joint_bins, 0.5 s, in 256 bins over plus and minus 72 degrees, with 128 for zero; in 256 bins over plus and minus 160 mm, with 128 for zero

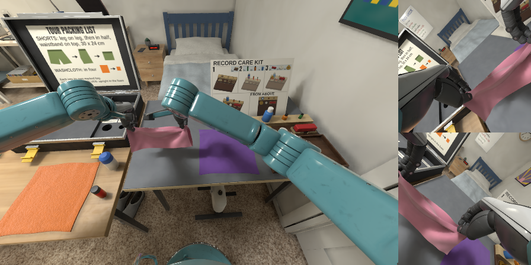R joints 70 -1 -64 89 22 -99 64, 531 62 175, 2 0 -100, 100 5 2, 0, tips 17 42 123, 21 56 125, 4 54 124. L joints 75 57 -69 119 47 -80 63, 519 246 173, 0 0 -100, -100 -5 0, 0, tips 17 -42 123, 22 -55 125, 5 -52 124. Torso joints 287. Base. Head 0 49. Camera 154 0 560, 66 0 -75, 0 -100 0

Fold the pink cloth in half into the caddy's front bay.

128 128 128 128 128 128 128 0 128 128 128 128 128 128 128 128 128 128 128 128 128 128 128 128 0 128 128 128 128 128 128 128 128 128 128 128 128 128 128 128
